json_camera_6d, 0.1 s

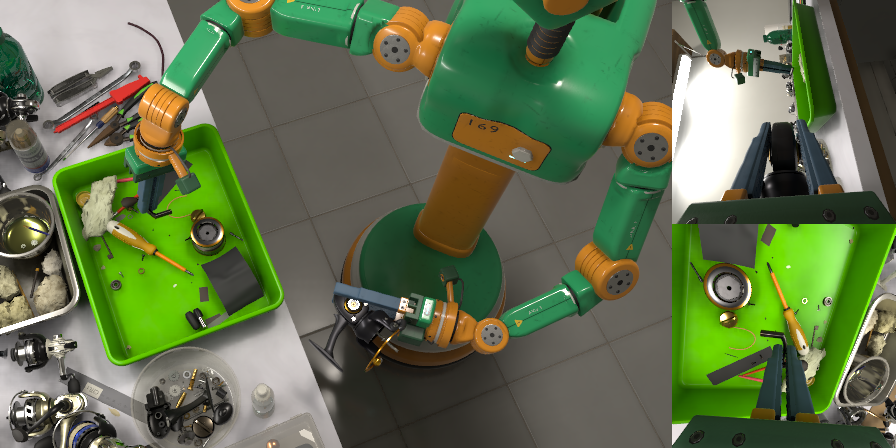R -298 -32 1278, -28 55 79, -80 32 -51, 4. L 8 106 1214, -96 -27 6, -6 40 91, 32. Camera 1261, 6 -40 -92
{"right": {"position": [-0.298, -0.032, 1.278], "rotation": [0.533, 0.771, -0.349, -0.799, 0.322, -0.508], "gripper": 0.004}, "left": {"position": [0.008, 0.106, 1.214], "rotation": [0.268, -0.877, 0.400, -0.059, 0.399, 0.915], "gripper": 0.032}}

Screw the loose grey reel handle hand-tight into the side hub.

{"right": {"position": [-0.264, -0.026, 1.261], "rotation": [0.686, 0.643, -0.340, -0.663, 0.361, -0.655], "gripper": 0.000}, "left": {"position": [0.009, 0.106, 1.214], "rotation": [0.265, -0.877, 0.402, -0.057, 0.401, 0.914], "gripper": 0.022}}
